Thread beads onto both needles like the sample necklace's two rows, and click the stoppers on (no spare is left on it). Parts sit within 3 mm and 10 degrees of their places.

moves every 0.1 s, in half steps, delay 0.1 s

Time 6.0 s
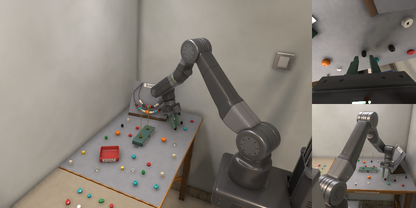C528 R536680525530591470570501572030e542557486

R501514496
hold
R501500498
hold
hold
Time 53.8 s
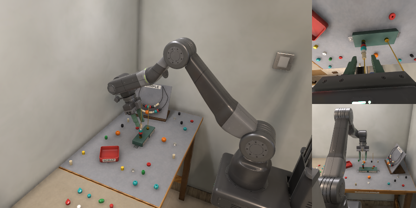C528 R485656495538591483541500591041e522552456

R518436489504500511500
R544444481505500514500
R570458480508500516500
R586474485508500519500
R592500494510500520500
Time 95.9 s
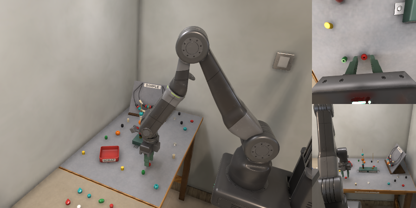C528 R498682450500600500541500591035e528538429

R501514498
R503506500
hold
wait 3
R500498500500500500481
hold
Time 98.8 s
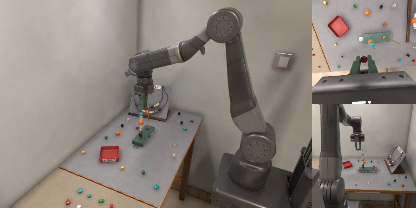C528 R488626487500600500541500591019e553523437

R491492546
R495500524
hold
hold
R502498497
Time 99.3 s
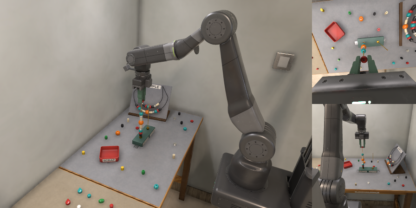C528 R486625495500600500541500591019e550525442

hold
R500502497
R500506497
R500510497
R501512498
R501516498
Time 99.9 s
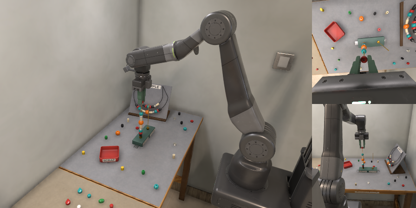C528 R486626495500600500541500591019e550526442

R503520500
R503532500
R501540498
R502538497
R501528498
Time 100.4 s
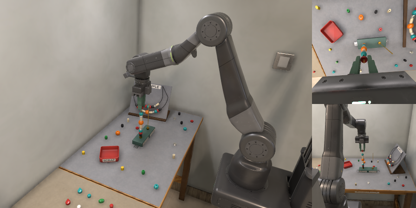C528 R486635495500600500541500591019e547528444

R501516498
R501510498
hold
hold
hold
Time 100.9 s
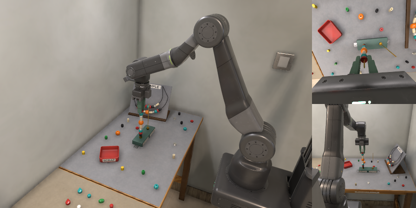C528 R486638495500600500541500591019e545529445

R501498498500500500512
hold
hold
hold
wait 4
R486498509
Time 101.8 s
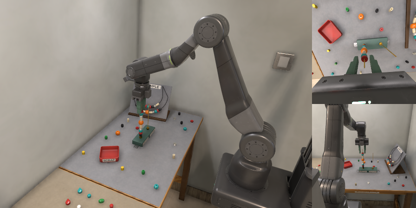C528 R486638495500600500541500591031e545529445

R467500520
R449516537
R441532551
R444548561
R452558564
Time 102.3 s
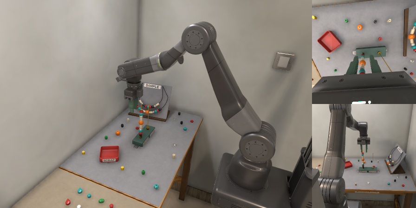C528 R474643504500600500541500591031e537536450

R459566561
R460570560
R463572559
R465574556
R468570549
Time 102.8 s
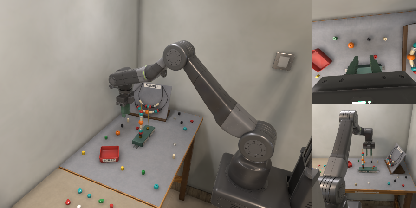C528 R463661520500600500541500591031e523556463

R475564539
R484550525
R492534511
R498516503
hold
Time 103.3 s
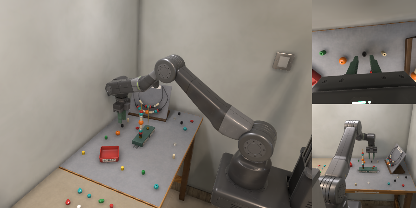C528 R457675528500600500541500591031e516572470

hold
hold
R500514500
R500528500
R500534500
R501528498
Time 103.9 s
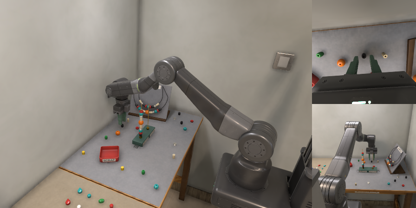C528 R457679528500600500541500591031e515575471

R501522498
R501514498
hold
R501500498
hold
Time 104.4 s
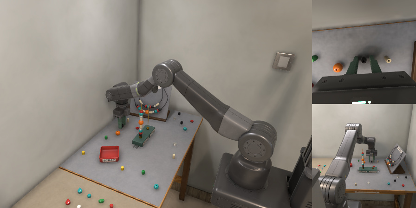C528 R457684528500600500541500591031e514578472

hold
R501498498500500500480
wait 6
R501498498500500500496
hold
hold
R505478494
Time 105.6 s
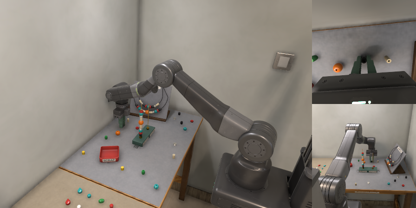C528 R457684528500600500541500591014e514578472

R508454489
R520426477
R530414467
R537406461
R540406457
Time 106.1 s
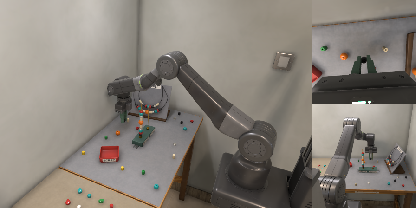C528 R461671524500600500541500591014e518565468

R539406455
R538406453
R539408452
R542408451
R543410450
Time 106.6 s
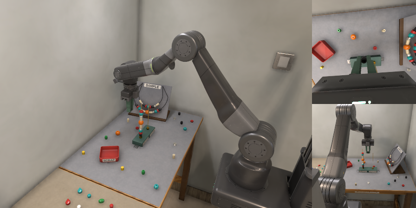C528 R471646512500600500541500591014e531544457

R544414448
R544426445
R543440447
R537464455
R527484468
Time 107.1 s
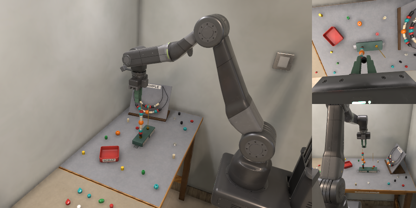C528 R483626499500600500541500591014e547528445

R515496484
hold
hold
R501498498
hold
R502502497
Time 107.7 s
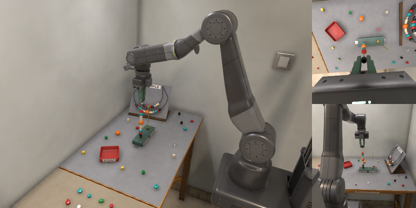C528 R486624495500600500541500591014e551525442

R501506498
R501510498
R501512498
R501514498
R501518498
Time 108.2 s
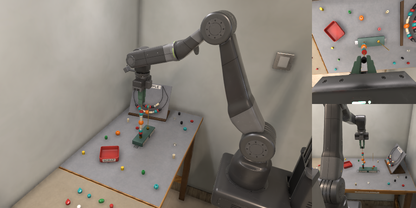C528 R486627495500600500541500591014e550526442

R501528498
R501536498
R501530498
R501520498
R501510498
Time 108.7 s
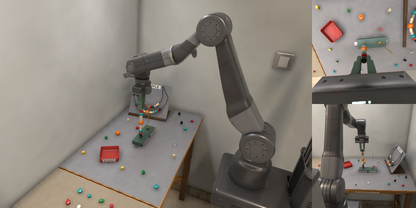C528 R486634495500600500541500591014e547527444

R503506500
hold
R501500498
hold
hold
R501498498500500500514
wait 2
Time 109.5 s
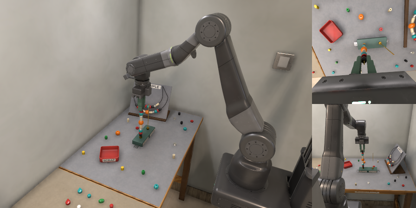C528 R486635495500600500541500591014e546528444

hold
hold
hold
R520498490
R538500476
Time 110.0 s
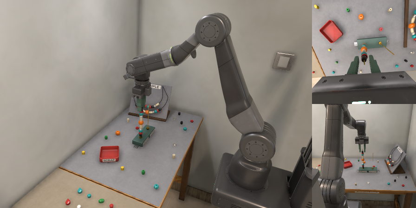C528 R486635495500600500541500591028e546528444

R550506457
R550516440
R535532427
R515544416
R491552416500500500500
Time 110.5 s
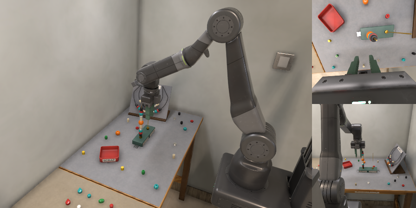C528 R497640480500600500541500591028e553523438

R474554418
R463556422
R455556426
R447556430
R442554434
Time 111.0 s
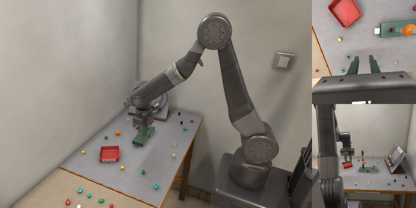C528 R488656459500600500541500591028e543527431

R439554439
R439554441
R443552449
R450548460
R465540476
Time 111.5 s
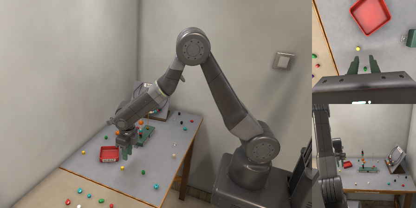C528 R472670444500600500541500591028e527538424

R482532487
R495516496
R500504500
hold
hold
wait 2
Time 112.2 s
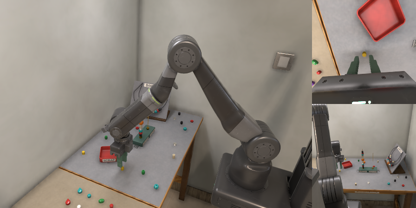C528 R468676442500600500541500591028e521543422

R503498502
hold
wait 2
R502514501
R502528501
R500534500
